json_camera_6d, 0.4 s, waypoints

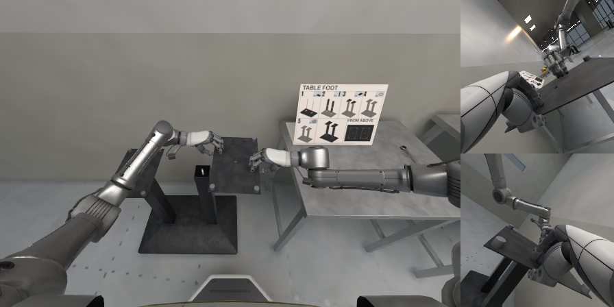R 100 65 696, -57 46 68, -80 -51 -32, 17, tips 14 25 134, 25 57 134, 6 60 134, -11 55 130. L -55 -7 760, 57 49 65, -81 46 37, 17, tips 15 -27 134, 24 -59 134, 7 -62 133, -11 -60 131. Base. Head 0 48. Camera 1402, 0 -67 -75
{"right": {"position": [0.100, 0.065, 0.696], "rotation": [-0.199, 0.730, -0.653, -0.798, -0.508, -0.324], "gripper": 0.017, "thumb": [0.014, 0.025, 0.134], "index": [0.025, 0.057, 0.134], "middle": [0.006, 0.060, 0.134], "ring": [-0.011, 0.055, 0.130]}, "left": {"position": [-0.055, -0.007, 0.760], "rotation": [0.120, 0.739, -0.663, -0.810, 0.459, 0.365], "gripper": 0.017, "thumb": [0.015, -0.027, 0.134], "index": [0.024, -0.059, 0.134], "middle": [0.007, -0.062, 0.133], "ring": [-0.011, -0.060, 0.131]}, "base": [0.000, 0.000, 0.000], "head": [0.002, 0.837]}

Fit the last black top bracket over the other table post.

{"right": {"position": [0.098, 0.062, 0.693], "rotation": [-0.195, 0.734, -0.650, -0.803, -0.501, -0.324], "gripper": 0.002, "thumb": [0.015, 0.047, 0.128], "index": [0.024, 0.056, 0.134], "middle": [0.006, 0.058, 0.133], "ring": [-0.011, 0.056, 0.131]}, "left": {"position": [-0.053, -0.009, 0.757], "rotation": [0.120, 0.740, -0.662, -0.815, 0.455, 0.360], "gripper": 0.003, "thumb": [0.014, -0.047, 0.128], "index": [0.024, -0.059, 0.135], "middle": [0.007, -0.061, 0.133], "ring": [-0.011, -0.059, 0.131]}, "base": [0.002, 0.084, 0.001], "head": [-0.001, 0.836]}
